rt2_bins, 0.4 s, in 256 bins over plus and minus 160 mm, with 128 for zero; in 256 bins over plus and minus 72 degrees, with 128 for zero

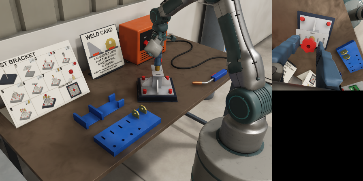R 586 10 1011, 1 -2 -100, -82 57 -2, 52. Base. Camera -409 708 1640, 72 -42 -55, -49 -87 1

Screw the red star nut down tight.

0 126 111 129 128 129 216 107 128 128 128
